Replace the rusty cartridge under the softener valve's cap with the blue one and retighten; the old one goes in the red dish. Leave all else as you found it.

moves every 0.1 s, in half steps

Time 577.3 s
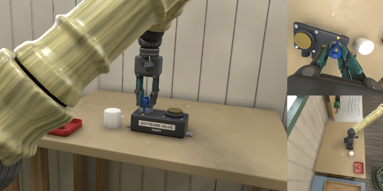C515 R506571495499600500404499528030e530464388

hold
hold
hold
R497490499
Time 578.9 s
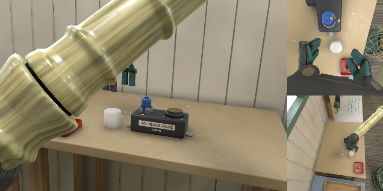C515 R482560496501600500455500411089e535473393

R471564500499454503500
R487564499501480502500
R496548501
R497530499
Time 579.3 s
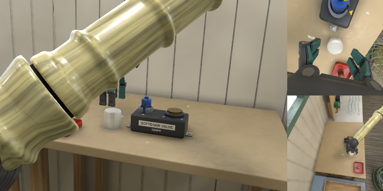C515 R478573496500600499475500403089e536478398

R499512498500500500500
hold
hold
hold
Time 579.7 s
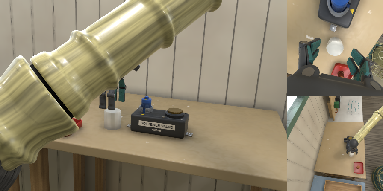C515 R478574496500600499475499403089e536478399

R500510500
R501524497500500500491
R501538497e507516510
R500544500500500500484e506518513
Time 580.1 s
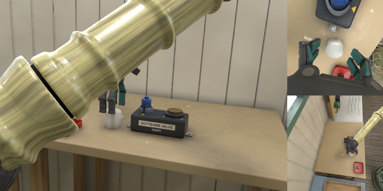C515 R478579495500600499475499403089e536480400

R500540500e503514512
R499530498e501510509
R499514498
R499504498
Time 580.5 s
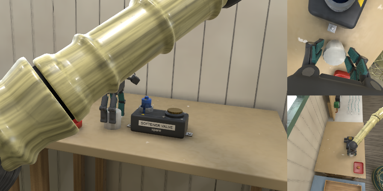C515 R478586495500600499475499403073e537482402

hold
R497498499500500500460
R498498501500500500460
R500500500500500500460
